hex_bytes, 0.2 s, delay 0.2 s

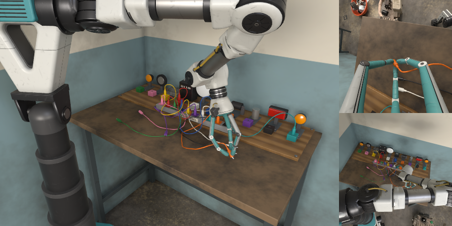R 208 554 768, 21 93 -30, -55 37 75, 8, tips 0 -12 198, 8 5 198, -9 5 199. Base. Camera 608, -1 46 89, 100 1 0

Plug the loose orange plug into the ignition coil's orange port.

7EE84F6457907F8821DC88008437D97B37DA7CD84D7CD7CD800800800
